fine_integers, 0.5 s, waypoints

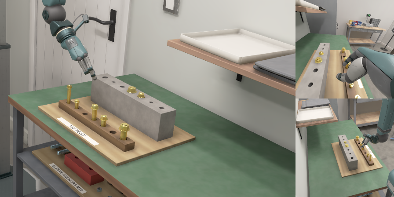R 602 84 158, 28 47 -84, 86 -51 1, 18, tips 15 23 124, 15 70 126, 6 43 74. Base. Camera 1711 -802 657, -64 67 -37, 69 72 11
60167,8383,15817,-24060,-13814,-7224,1814,1538,2350,12421,1495,7020,12572,628,4308,7361,0,0,0

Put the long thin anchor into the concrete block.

53271,3804,12940,-24745,-12997,-7172,1831,1581,2335,12446,1488,6957,12564,619,4310,7312,8,0,3
